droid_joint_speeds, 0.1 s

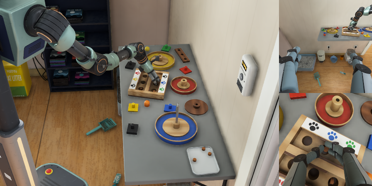R joints 31 4 50 -21 -64 132, 636 -367 49, 29 -39 -88, -63 -77 14, 5, tips 0 -12 146, 12 6 146, -12 14 148. L joints -8 44 85 119 -52 -4, 516 335 197, 61 -72 -34, -78 -62 -8, 126, tips 0 75 145, 12 -74 147, -12 -74 147. Torso joints 883. Base. Camera -709 -1155 1213, 65 43 -63, 56 -83 0

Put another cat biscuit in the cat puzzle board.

[0.00, 0.00, 0.00, 0.00, 0.00, 0.00, 1.00, 0.000, -0.011, 0.006, 0.000, 0.000, 0.000, 0.000, 0.009, 0.000, 0.00, 0.00, 0.00, 0.00, 0.00, 0.00, 0.00, 0.000, 0.000, 0.000, 0.000, 0.000, 0.000, 0.000, 0.000, 0.000, 0.000, 0.000, 0.000, 0.00]
